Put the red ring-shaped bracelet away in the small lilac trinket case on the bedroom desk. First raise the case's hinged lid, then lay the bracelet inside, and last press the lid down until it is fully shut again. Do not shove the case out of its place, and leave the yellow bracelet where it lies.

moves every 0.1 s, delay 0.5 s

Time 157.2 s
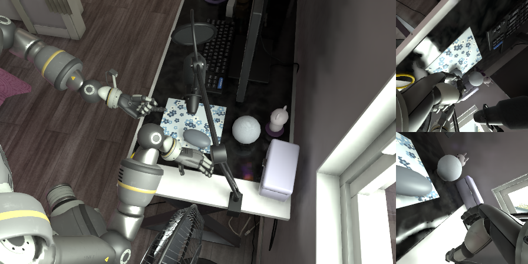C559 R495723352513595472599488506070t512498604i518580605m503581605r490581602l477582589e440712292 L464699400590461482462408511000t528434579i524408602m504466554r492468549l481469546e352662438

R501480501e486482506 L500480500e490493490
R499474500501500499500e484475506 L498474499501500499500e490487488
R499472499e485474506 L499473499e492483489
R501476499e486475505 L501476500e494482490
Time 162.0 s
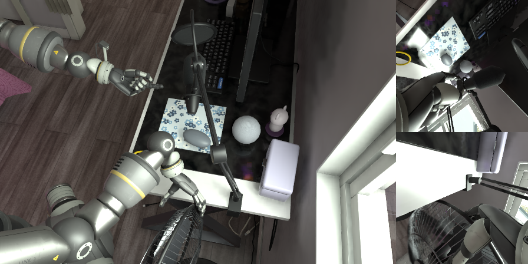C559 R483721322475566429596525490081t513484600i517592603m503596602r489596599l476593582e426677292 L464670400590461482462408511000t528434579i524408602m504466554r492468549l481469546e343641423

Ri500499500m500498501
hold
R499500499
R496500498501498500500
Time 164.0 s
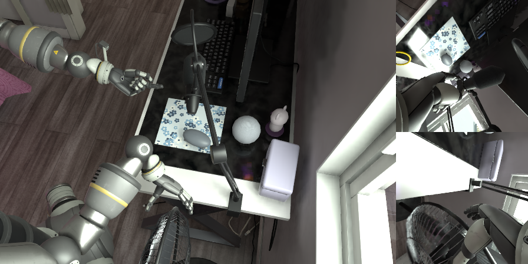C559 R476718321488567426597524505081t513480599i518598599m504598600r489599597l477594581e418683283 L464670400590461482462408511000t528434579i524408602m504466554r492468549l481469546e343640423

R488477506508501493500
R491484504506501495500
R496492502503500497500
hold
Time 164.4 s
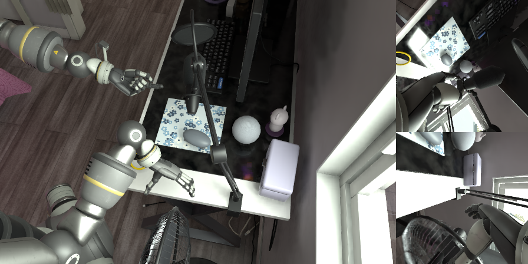C559 R476706329496578438599511507081t513479597i518600597m504601598r489601596l476597579e418682286 L464670400590461482462408511000t528434579i524408602m504466554r492468549l481469546e343641423

R500500500
hold
hold
Lt499506507i499500500m500501503r500501501
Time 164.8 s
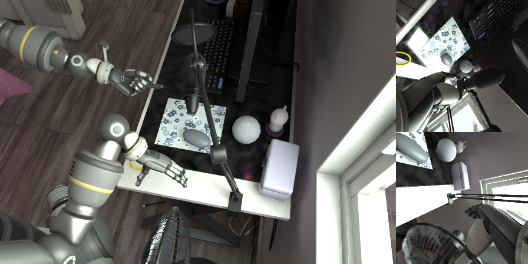C559 R471697332503585447600500506081t513479597i518600597m503601598r489601596l476598578e416683285 L464670400590461482462408511000t528434579i524408602m504466554r492468549l481469546e343641423

Lt497523519i497501501m500500519r500504509l501501503
Lt492552527i495502502m499478544r499492538l501502523
Lt489561520i495503502m499450547r498461552l498483542
Lt488554506r498445542l494450539
Lt491534497m500466509r499448517l494443519
Lm500482499l497461500
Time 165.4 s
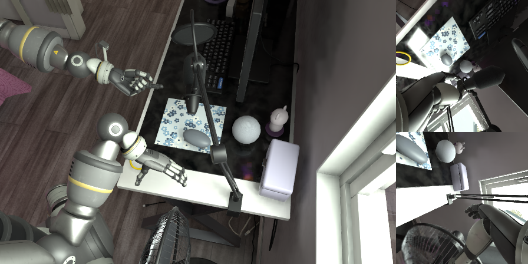C559 R471697332504585447600500506081t513479597i518600597m503601599r489601596l476598578e416683285 L464670400590461482462408511000t527437583i524408602m504467556r492469550l481469546e343641423

Lm500490499r500487498l500484494
Ll500493496
Ll500496498
hold
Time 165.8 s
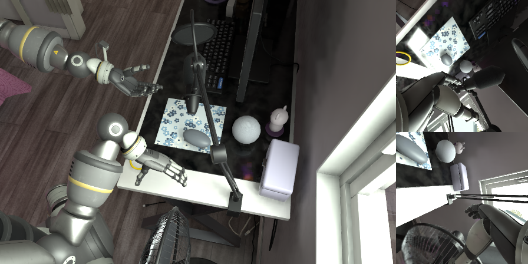C559 R471697332504585447600500506081t513479597i518600597m503601599r489601596l476598578e416683285 L464670400590461482462408511069t516499606i518411604m503423606r490430604l478441593e343640423

hold
hold
hold
hold
hold
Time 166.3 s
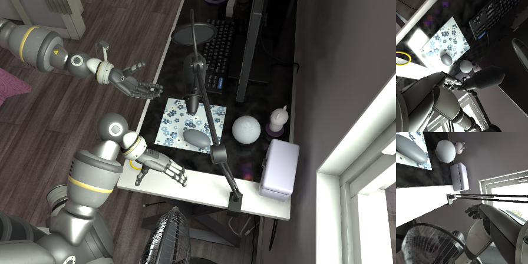C559 R471697332504585447600500506081t513479597i518600597m503601599r489601596l476598578e416683285 L464670400590461482462408511080t513510603i518411604m503410605r490410602l477414587e343641423

hold
hold
hold
hold
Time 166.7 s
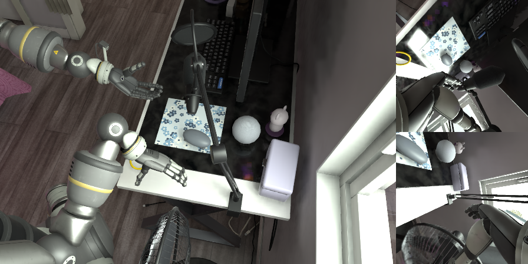C559 R471697332504585447600500506081t513479597i518600597m503601599r489601596l476598578e416683285 L464670400590461482462408511080t513510603i518411604m503410605r490410602l476412586e343641423

hold
hold
hold
hold
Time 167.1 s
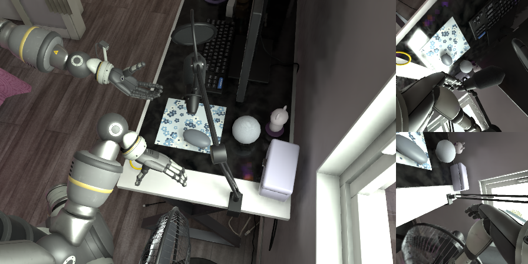C559 R471697332504585447600500506081t513479597i518600597m503601599r489601596l476598578e416683285 L464670400590461482462408511080t513510603i518411604m503410605r490410602l476412586e343641423

done
